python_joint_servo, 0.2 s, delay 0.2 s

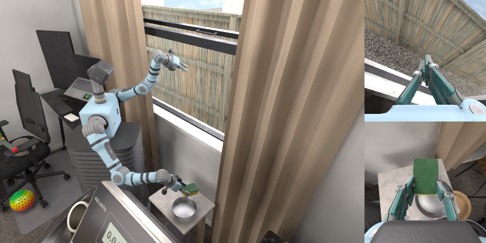R joints 29 25 76 45 -75 -36, 548 -299 716, 52 32 -79, 50 -86 -1, 49. L joints 111 -21 48 -50 -112 -125, 533 181 1306, 65 60 -47, 76 -47 45, 0. Torso joints 210. Camera 547 -1195 1758, -2 85 -53, 100 2 1
right.servo_j([0.503, 0.434, 1.319, 0.787, -1.314, -0.630])
right.gripper.move(0.049)
left.servo_j([1.942, -0.364, 0.844, -0.879, -1.955, -2.176])
left.gripper.move(0.000)
torso.move(0.210)

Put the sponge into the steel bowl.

right.servo_j([0.451, 0.505, 1.152, 0.845, -1.148, -0.707])
right.gripper.move(0.048)
left.servo_j([1.941, -0.363, 0.846, -0.880, -1.956, -2.177])
